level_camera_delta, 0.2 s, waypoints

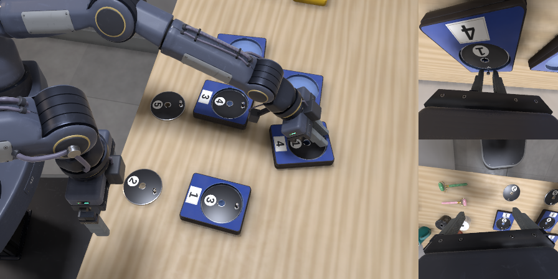R -184 649 279, 0 100 0, 1 0 100, 110. L 239 844 503, 65 74 -15, 22 0 98, 20. Camera 887, -2 86 51, 100 2 0

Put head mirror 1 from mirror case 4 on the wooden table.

R500500500 L500500500500500500480
